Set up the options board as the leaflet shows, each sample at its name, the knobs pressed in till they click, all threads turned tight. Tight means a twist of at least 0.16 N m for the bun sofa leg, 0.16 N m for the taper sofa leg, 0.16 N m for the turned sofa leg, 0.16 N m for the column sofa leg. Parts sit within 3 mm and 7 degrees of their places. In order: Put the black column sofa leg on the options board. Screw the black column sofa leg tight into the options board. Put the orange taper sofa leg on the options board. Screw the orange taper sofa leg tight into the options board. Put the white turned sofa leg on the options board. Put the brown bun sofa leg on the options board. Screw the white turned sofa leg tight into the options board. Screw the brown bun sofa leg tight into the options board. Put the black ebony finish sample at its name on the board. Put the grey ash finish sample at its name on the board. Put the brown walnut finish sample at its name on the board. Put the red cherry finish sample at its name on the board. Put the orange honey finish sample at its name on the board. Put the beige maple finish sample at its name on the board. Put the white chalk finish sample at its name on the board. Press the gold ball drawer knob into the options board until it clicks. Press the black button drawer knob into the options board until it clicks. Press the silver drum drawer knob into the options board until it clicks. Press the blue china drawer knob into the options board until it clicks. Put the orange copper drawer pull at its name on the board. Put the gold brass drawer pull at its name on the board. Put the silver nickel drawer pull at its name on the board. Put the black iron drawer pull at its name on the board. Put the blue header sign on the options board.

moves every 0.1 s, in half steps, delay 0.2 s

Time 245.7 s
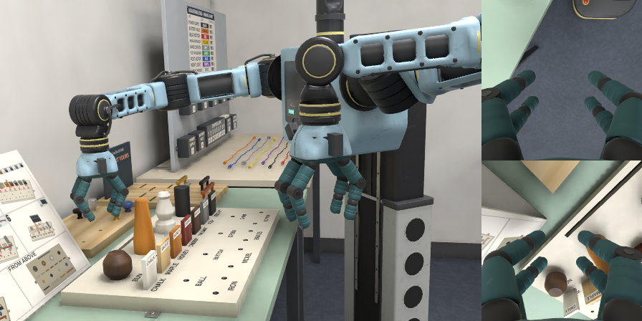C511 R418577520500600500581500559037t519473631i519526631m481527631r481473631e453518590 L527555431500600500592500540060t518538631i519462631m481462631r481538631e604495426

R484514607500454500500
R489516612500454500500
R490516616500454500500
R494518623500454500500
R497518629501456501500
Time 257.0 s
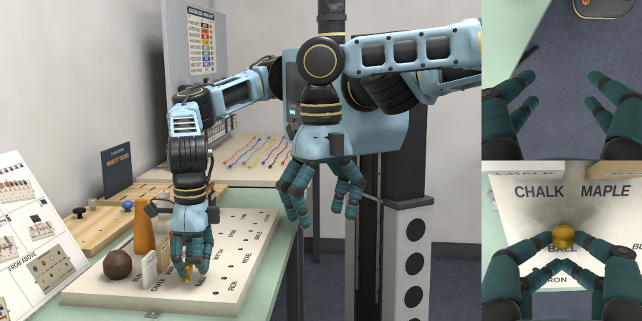C511 R474594475500600504520496598019t519484630i519520631m481505626r481495626e470526549 L527555431500600500592500540060t518538631i519462631m481462631r481538631e603496425

R503490503i500461477m500478485
R503488503
hold
Ri500462478m500479486r500521486
R503490503499498501500
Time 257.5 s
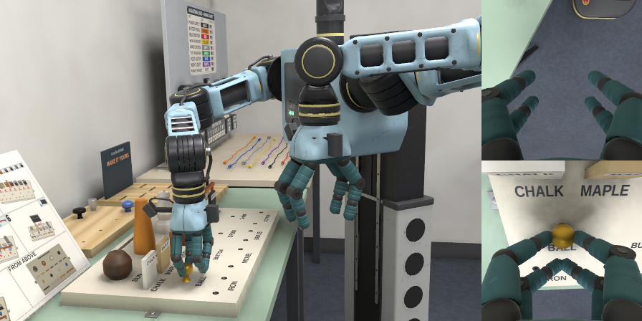C511 R474594475502600504520496598019t519484630i519519631m481505626r481495626e469526549 L527555431500600500592499540060t518538631i519462631m481462631r481538631e603496426

Rt500524488i500463479m500480487r500520487
hold
Rt500518492i500471486m500485491r500515491
Rt500506498i500490497m500495498r500505498
Rt500499500i500501500m500501500r500499500
Rt500497500i500503500m500503500r500497500
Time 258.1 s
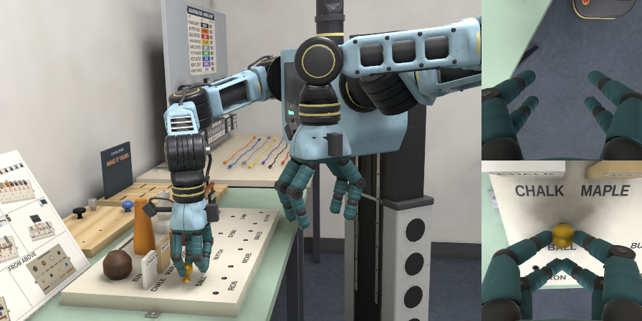C511 R474594475502600503519497598020t519484630i519520631m481505626r481495626e469526550 L527555431500600500592500540060t518538631i519462631m481462631r481538631e604496426

Rt500495500i500505500m500504500r500496500
R500496503t500486501i500512500m500518503r500482503
R500490503t500489501i500508500m500519504r500481504
R500478503m500517503r500483503
R499466504m500510502r500490502
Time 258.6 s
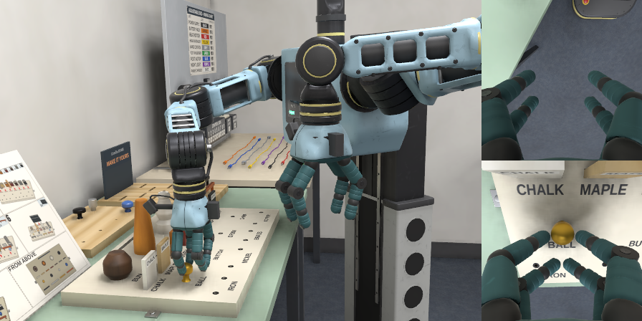C511 R474592475501600503519497598038t519474631i519528631m481516628r481484628e469525549 L527555431500600500592500540060t518538631i519462631m481462631r481538631e603496426

R489458506m500506501r500494501
R474452508
R447450518
R422448529500502500500
R400452544
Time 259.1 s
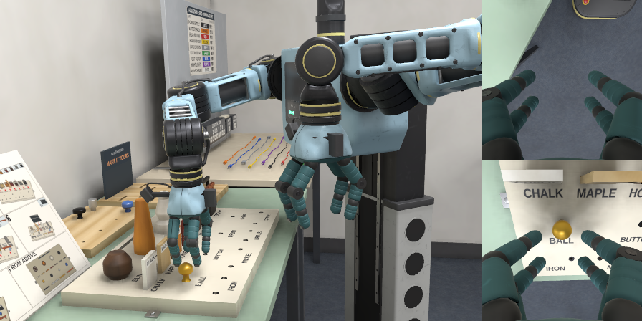C511 R470583476501600503519497598044t519470631i519530631m481530631r481470631e467521551 L527555431500600500592500540060t518538631i519462631m481462631r481538631e603496426

R390458557
R387466568
R389474575499500501500
R394480584
R398484588499502501500
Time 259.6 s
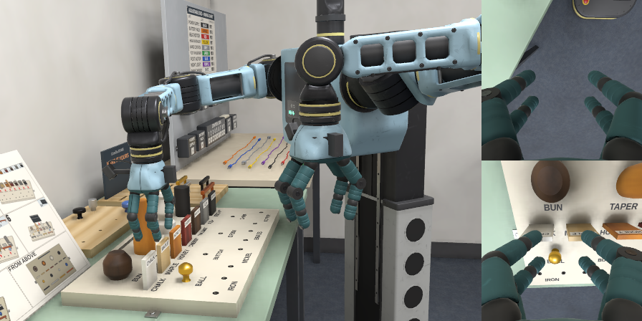C511 R449575486501600503520497598044t519470631i519530631m481530631r481470631e460517562 L527555431500600500592500540060t518538631i519462631m481462631r481538631e603496426

R403486595
R407490599
R411494604
R414498606
R418502611499502501500
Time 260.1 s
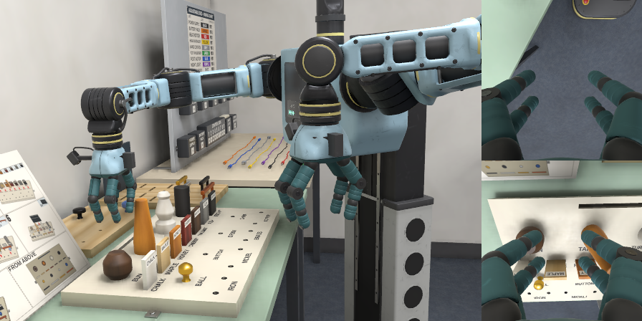C511 R426572507501600501521498598044t519470631i519530631m481530631r481470631e455515578 L527555431500600500592500540060t518538631i519462631m481462631r481538631e604496426

R421504614
R426506616
R431508618
R435512619500502503500
R439516621
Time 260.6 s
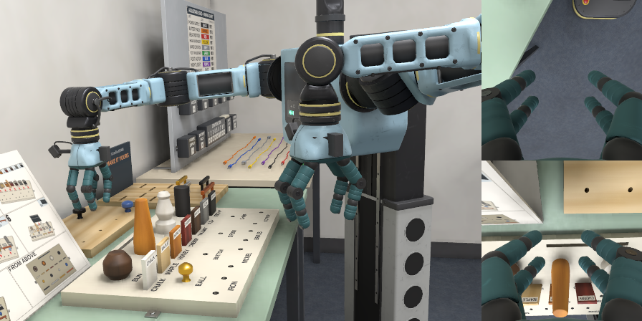C511 R408573532501600501522499598044t519470631i519530631m481530631r481470631e453515593 L527555431500600500592500540060t518538631i519462631m481462631r481538631e604496426

R442520624
R446522625
R449526625500502500500
R455528625
R462532624
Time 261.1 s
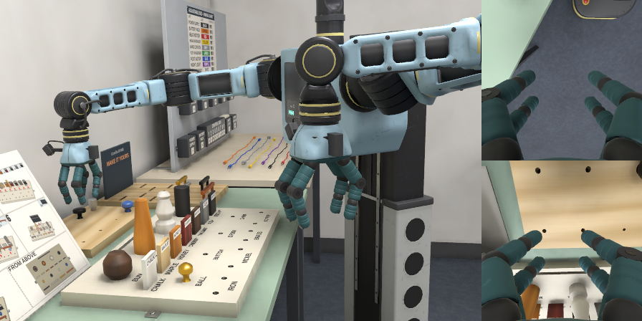C511 R395578558500600500523500597044t519470631i519530631m481530631r481470631e455517606 L527555431500600500592500540060t518538631i519462631m481462631r481538631e604496426

R466536620
R473536607
R480534589
R488528562
R494520540
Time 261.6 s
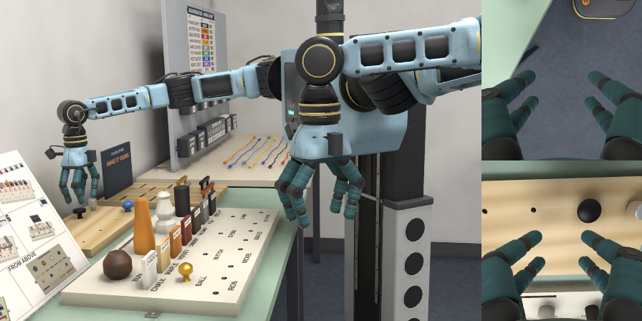C511 R388585581501600500523500597044t519470631i519530631m481530631r481470631e457520613 L527555431500600500592500540060t518538631i519462631m481462631r481538631e604496426

R500512520
hold
hold
hold
hold
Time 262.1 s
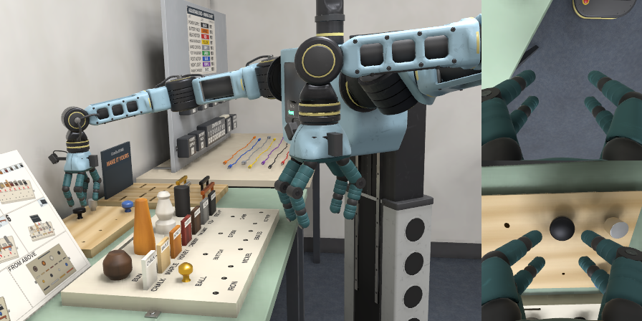C511 R387589587500600500523500597044t519470631i519530631m481530631r481470631e458521614 L527555431500600500592500540060t518538631i519462631m481462631r481538631e604496426

hold
R501498499
R503498497
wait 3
R503508503499500501500
R503518506
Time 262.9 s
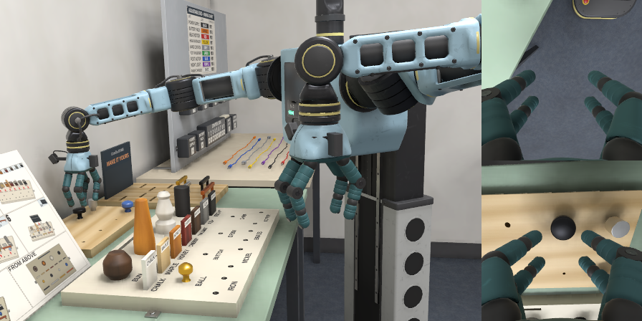C511 R387589587500600500523500597044t519470631i519530631m481530631r481470631e458521614 L527555431500600500592500540060t518538631i519462631m481462631r481538631e604496426

R504528507
R504532504
R504528501
R503520500
R501512501
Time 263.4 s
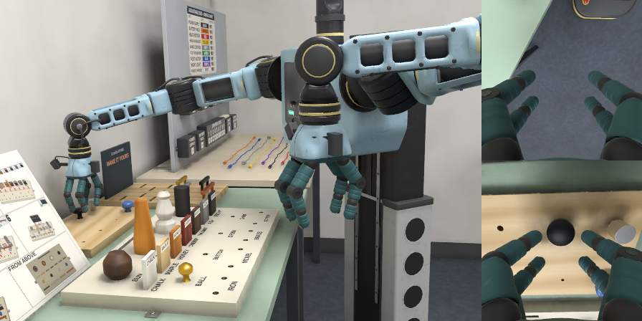C511 R387594588500600500523500597044t519470631i519530631m481530631r481470631e458523614 L527555431500600500592500540060t518538631i519462631m481462631r481538631e604496426

hold
hold
hold
Rt499506500i500493500m500494500r500506500
Rt499503499i500496499m500496499r500504499
Rt500511497i500483495m500483495r500517495
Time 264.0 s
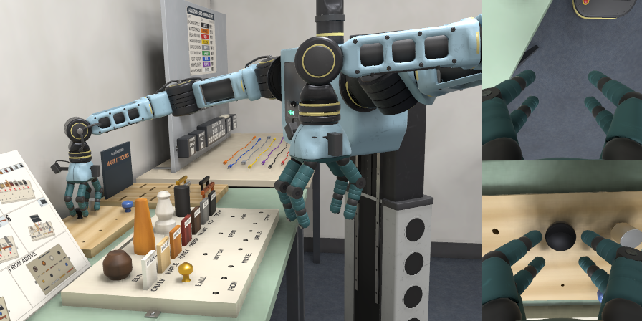C511 R387596588500600500523500597039t519472631i519528631m481528631r481472631e458524613 L527555431500600500592500540060t518538631i519462631m481462631r481538631e604496426

Rt500505500i500494500m500495500r500505500
Rt500500501i500500501m500497501r500503501
R503498500t500497501i500503501m500500502r500500502
R503494500t500508498i500486496m500489497r500511497
R503486500t500520493i500471488m500474488r500526488
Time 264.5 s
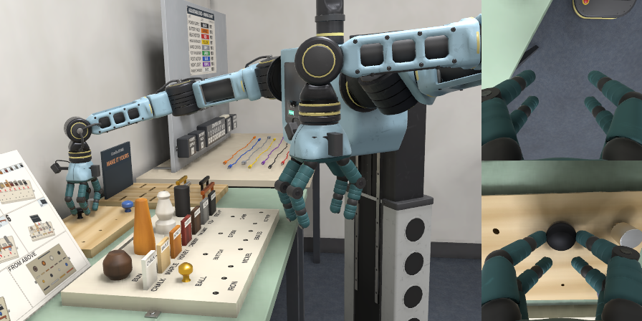C511 R387596588500600500523500597033t519475631i519524631m481520631r481480631e458524613 L527555431500600500592500540060t518538631i519462631m481462631r481538631e604496426

R501474501t500527488i500461479m500466480r500534480
R504464499i500463480m500475485r500525485
R516458490t500525490m500480489r500520489
R530452479t500524491i500464481m500482490r500518490
R551448461t500523491i500465482
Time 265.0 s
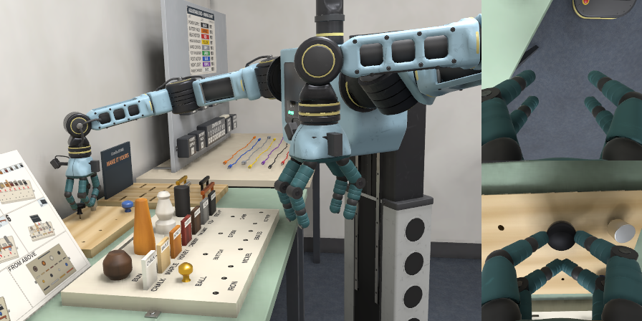C511 R388590587500600500523500597026t518479630i519521631m481505625r481495625e458521615 L527555431500600500592500540060t518538631i519462631m481462631r481538631e604496426

R571446444t500522492i500466483m500483490r500517490
R589446430t500521492i500467484m500485491r500515491e517476537
R599448421t500520493i500468485m500486492r500514492e511478526
R603452416i500469486e505482514
R604458415501498499500t500519493i500470486m500487493r500513493e500488503
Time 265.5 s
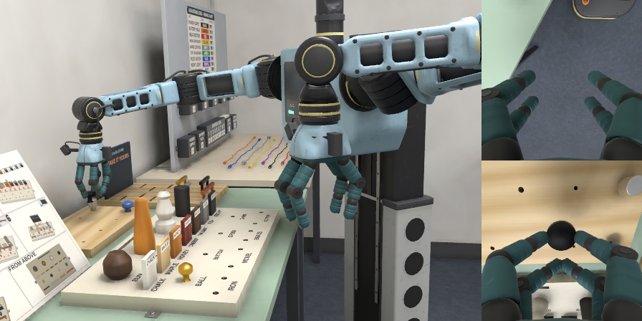C511 R402579575499600500523500597026t518478630i519521631m481505626r481495626e462516624 L527555431500600500592500540060t518538631i519462631m481462631r481538631e603495426

R606464414e496488496
R606468411t500518494i500471487m500488494r500512494
R607474409500498497500
R607478409
R607484409500498497500i500472488m500489494r500511494
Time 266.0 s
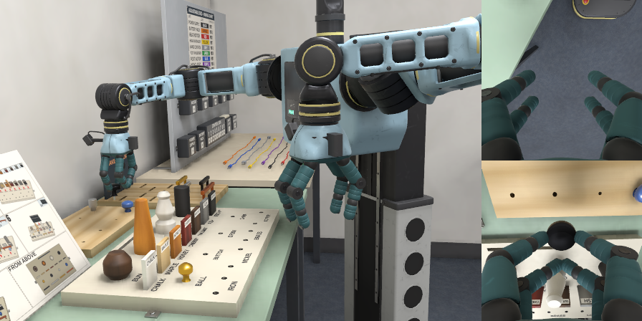C511 R427571554499600501522499598027t518478630i519521631m481506626r481494626e461514624 L527555431500600500592500540060t518538631i519462631m481462631r481538631e603496426

R607488409
R607494409500498497500t500517495i500473489m500490495r500510495
R607500407
R607506409t500516495i500474489
R607512409501498499500t500515495i500475490m500492496r500508496
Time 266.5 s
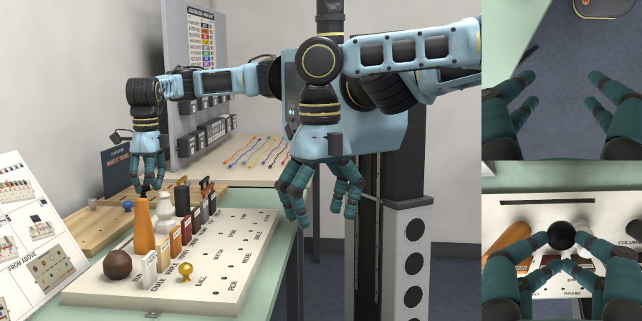C511 R447570537499600502521498598027t518478631i519522631m481506626r481494626e456515612 L527555431500600500592500540060t518538631i519462631m481462631r481538631e603496426

R607522412t500514495i500476490m500493496r500507496
R606532414t500514496i500477491m500494497r500506497
R600546419t500513496i500478492
R594556428m500494497r500506497
R576564443r500505498
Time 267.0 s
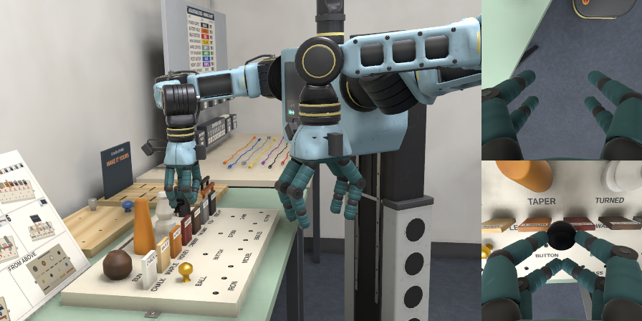C511 R470575517499600503520497598027t518478631i519522631m481506627r481494627e453519590 L527555431500600500592500540060t518538631i519462631m481462631r481538631e603496426

R556566460m500495498
R533554479
R516538493
R506520500
R501510501t500512497i500479493m500495498r500505498
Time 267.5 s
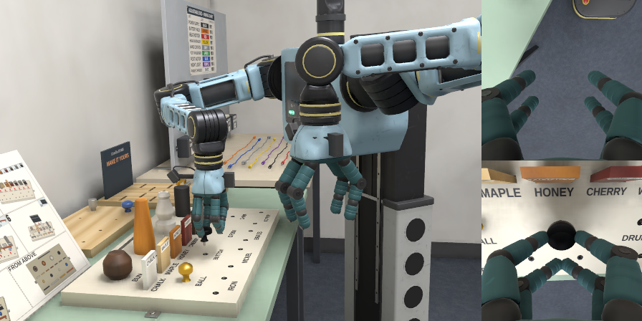C511 R481588508500600503520497598027t518478631i519522631m481506627r481494627e456526579 L527555431500600500592500540060t518538631i519462631m481462631r481538631e603496426

R501504501
Rm500496498r500504498
Rt500512496i500481493
Rt500511497i500482494m500498499r500502499
Ri500483494r500501499
Rt500510497m500499499
hold
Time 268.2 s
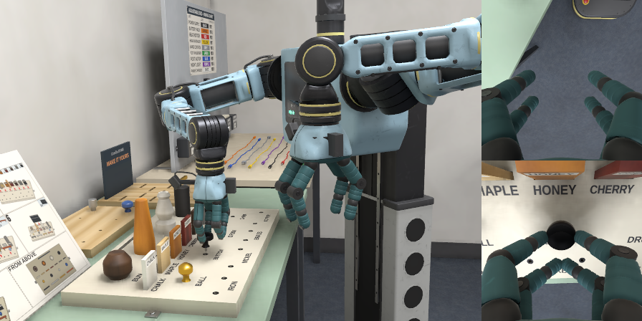C511 R481589508500600503520498598028t518478631i519521631m481507627r481493627e456526579 L527555431500600500592500540060t518538631i519462631m481462631r481538631e603496426

R500500503
R500500506t500511497i500481494m500497499r500503499
Rt500512496i500480492m500496498r500504498
Rt500513496m500495498r500505498
Rt500512496m500496498r500504498
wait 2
R500500503497500500500
R500502503494500500500
R500504503t500513496i499479492m500495498r500505498
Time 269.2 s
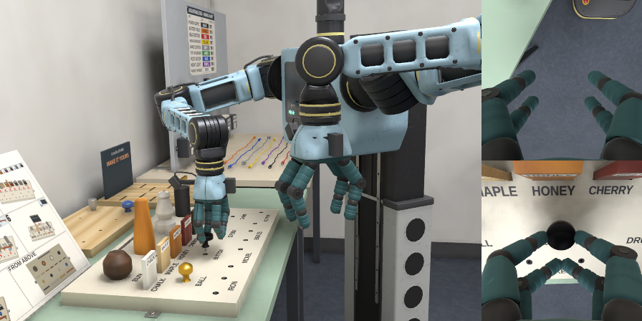C511 R481589509500600502520498598027t518478631i519521631m481506627r481494627e456526579 L527555431500600500592500540060t518538631i519462631m481462631r481538631e603496426

R500506503
R501508501
R501510501
R501510501
R501510501e500498500
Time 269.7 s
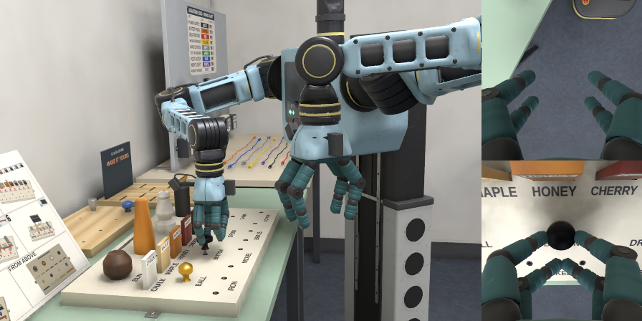C511 R481591509500600500520500598027t518478631i519521631m481506627r481494627e456527580 L527555431500600500592500540060t518538631i519462631m481462631r481538631e603496426

R500508503t500512496i499480492m500496498r500504498
R500506503
hold
hold
hold
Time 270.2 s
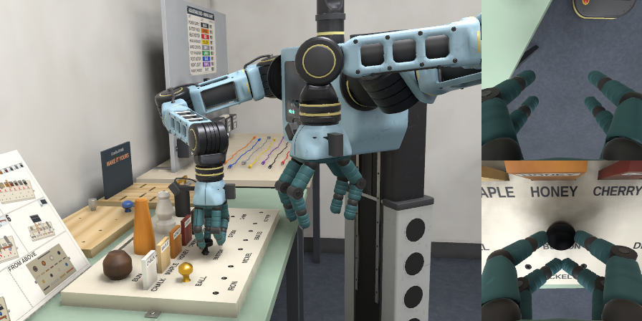C511 R481593509500600500520500598027t518478631i519521631m481506627r481494627e456527580 L527555431500600500592500540060t518538631i519462631m481462631r481538631e603495426

R503506503
R501512501
R501516501
R501518501t500513496i499479492m500495497r500505497
R500520503t500514496i499476491m500493497r500507497
R501520501t500515495i499474489m500491495r500509495
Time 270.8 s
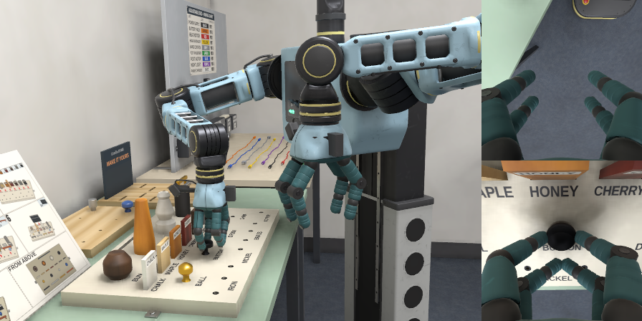C511 R481594509500600500520500598027t518478630i519522631m481506627r481494627e456528580 L527555431500600500592500540060t518538631i519462631m481462631r481538631e603495426

Rt500517494i500472489m500489494r500511494
Rt500518494
R501510504t500519493i500469487m500487493r500513493
R501502504t500520493i500468486m500485492r500514492
R501494504
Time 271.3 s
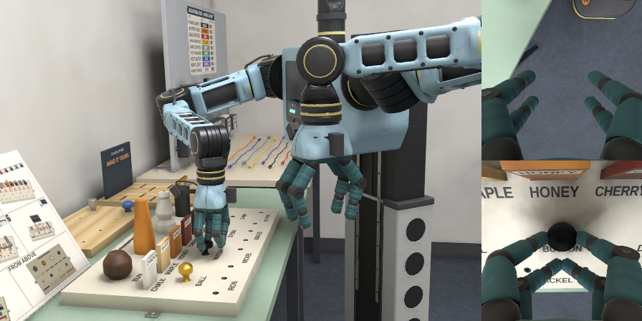C511 R481594509498600500520500598027t518479630i519522630m481506626r481494626e456528580 L528555431500600500592500540060t518538631i519462631m481462631r481538631e603495425

R501490504
R501488504
R503488503t500519493i500470487m500487493r500513493
Ri500472488m500488494r500512494
R501490501t500517494i500473489m500490495r500510495
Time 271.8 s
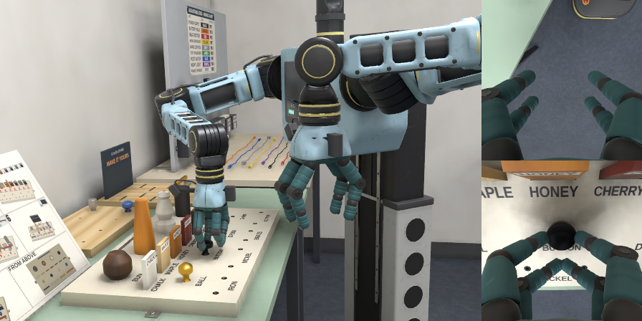C511 R481594509500600500520500598027t518478630i519521631m481505626r481494626e456528580 L527555431500600500592500540060t518538631i519462631m481462631r481538631e603495426

Rt500516494i500475489m500491495r500509495
Rt500515495i500476490m500493496r500508496
Rt500514496i500477491m500494497r500506497
Rt500510497i500483494m500496498r500505498
Rt500503499i500494498m500498499r500502499
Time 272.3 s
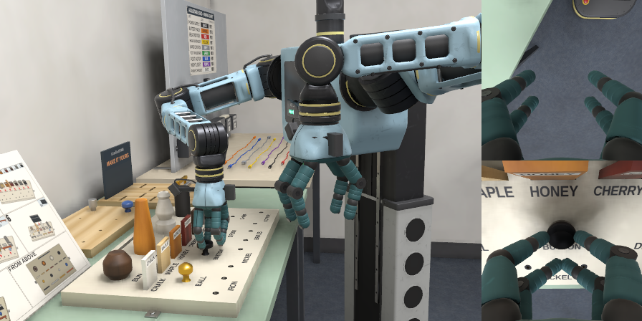C511 R481593509500600500520500598026t518479631i519522631m481506627r481494626e456528580 L527555431500600500592500540060t518538631i519462631m481462631r481538631e604495426

Rt500499500i500501500m500501500r500499500
Rt500497500i500503500m500503500r500497500
Rt500495500i500505500m500504500r500495500
R500496503t500490500i500509500m500517503r500484503
R500490503t500495501i500505500m500518504r500482504
R501482504t500498500m500516503r500484503
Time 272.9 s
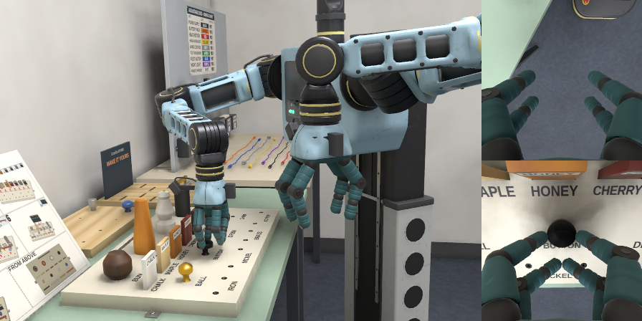C511 R481592509500600500520500598035t518474631i519526631m481510627r481490627e456527580 L527555431500600500592500540060t518538631i519462631m481462631r481538631e603495426

R501474504
R497464511m500505501r500495501
R490456524
R477448545
R462442565m500501500r500499500
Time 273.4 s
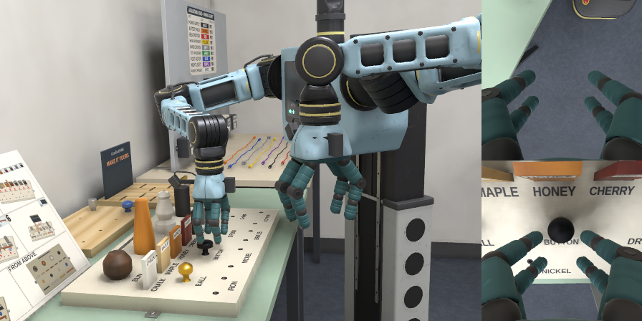C511 R480586510500600500520500598042t518471631i519529631m481528631r481472631e455524582 L527555431500600500592500540060t518538631i519462631m481462631r481538631e603495426

R447440583m500501500r500499500
R434442593
R425450598
R420458601
R415466602
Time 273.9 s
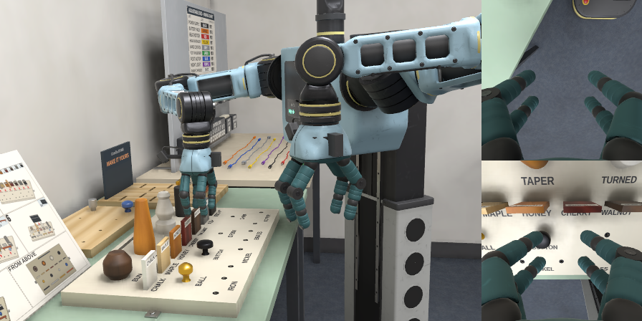C511 R469574526500600499520501598042t518471631i519529631m481529631r481471631e454518602 L527555431500600500592500540060t518538631i519462631m481462631r481538631e603495426

R411474601
R408482601
R407490599501498501500
R405496598
R404502596
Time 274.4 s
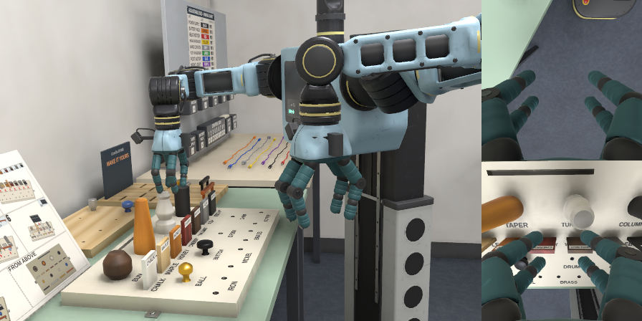C511 R451569546500600500520500598042t518471631i519529631m481529631r481471631e461514624 L527555431500600500592500540060t518538631i519462631m481462631r481538631e603495426

R404506596e529490544
R404512596
R404518596
R404522594
R404528594
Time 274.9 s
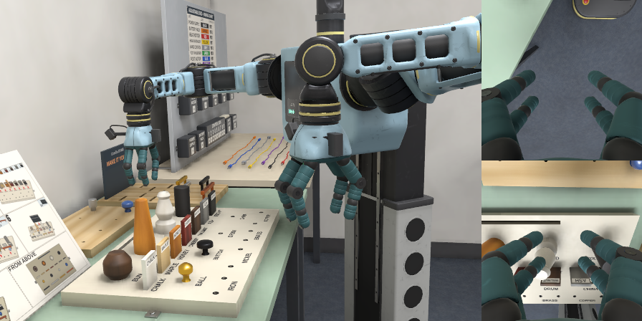C511 R430570566500600500519500598042t518471631i519529631m481529631r481471631e468513634 L527555431500600500592500540060t518538631i519462631m481462631r481538631e603495426

R405530592
R407536594
R410538594
R413542594
R418544588
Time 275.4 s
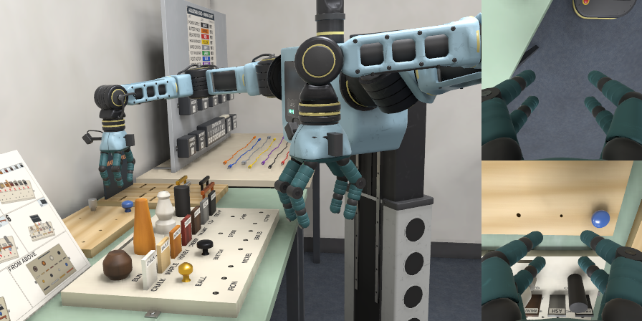C511 R408577588501600499519500598042t518471631i519529631m481529631r481471631e468515634 L527555431500600500592500540060t518538631i519462631m481462631r481538631e603495426

R430542580501500501500
R443538564
R461532546
R477524528
R490514515
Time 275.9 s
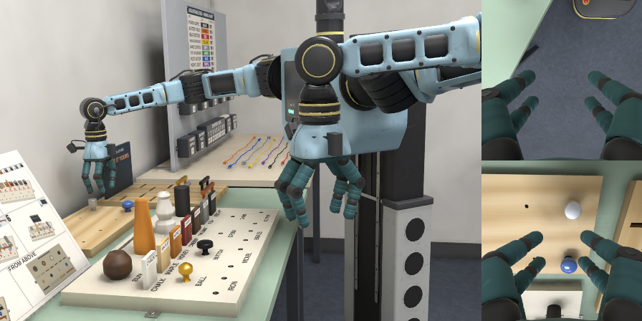C511 R393586604501600499519500598042t518471631i519529631m481529631r481471631e464518628 L527555431500600500592500540060t518538631i519462631m481462631r481538631e603495426

hold
hold
hold
hold
hold
